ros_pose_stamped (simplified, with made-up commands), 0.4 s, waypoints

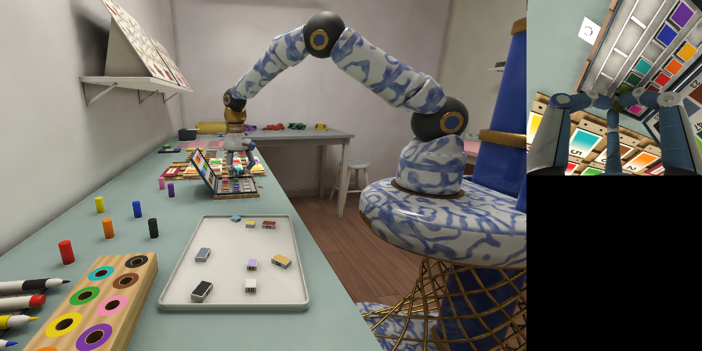R 559 -246 29, 1 0 -100, 99 11 1, 14, tips 0 -12 131, 15 7 132, -14 6 133. Base. Camera 503 592 277, -4 -96 -29, -100 4 0
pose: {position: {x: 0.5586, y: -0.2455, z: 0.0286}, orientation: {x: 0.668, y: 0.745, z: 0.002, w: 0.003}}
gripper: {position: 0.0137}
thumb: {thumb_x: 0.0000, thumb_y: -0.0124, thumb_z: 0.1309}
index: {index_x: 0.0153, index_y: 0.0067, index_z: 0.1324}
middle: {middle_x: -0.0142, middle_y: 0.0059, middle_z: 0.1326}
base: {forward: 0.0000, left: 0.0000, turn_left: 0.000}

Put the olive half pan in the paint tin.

pose: {position: {x: 0.5597, y: -0.2464, z: 0.0204}, orientation: {x: 0.655, y: 0.756, z: 0.001, w: 0.002}}
gripper: {position: 0.0001}
thumb: {thumb_x: 0.0000, thumb_y: -0.0121, thumb_z: 0.1309}
index: {index_x: 0.0093, index_y: 0.0058, index_z: 0.1296}
middle: {middle_x: -0.0083, middle_y: 0.0051, middle_z: 0.1298}
base: {forward: -0.0001, left: 0.0001, turn_left: 0.000}
